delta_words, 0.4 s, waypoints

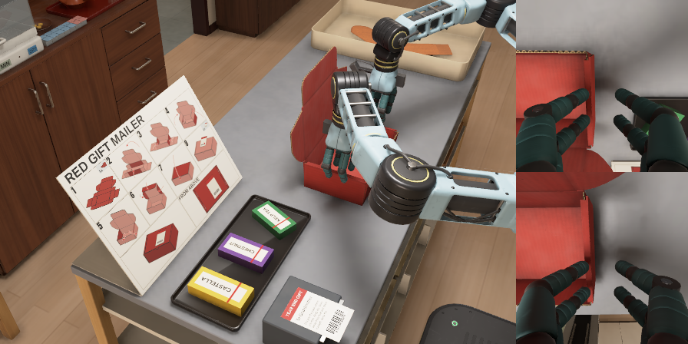R 310 818 1220, 0 100 0, 47 0 88, 30, tips 18 -23 131, 19 23 131, -19 23 131, -19 -23 131. L 182 818 983, 0 100 0, -48 0 -88, 30, tips 19 23 131, 19 -23 131, -19 -23 131, -19 23 131. Base. Camera 1764, -1 64 77, 100 1 0

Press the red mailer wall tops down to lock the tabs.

R right 10 down 15 near 3 cw 1 close 1t500500500i500500500m500501500r500500500 L right 7 down 15 near 5 tipaway 0t500500500i500499499m500500500r500500500 B500500500
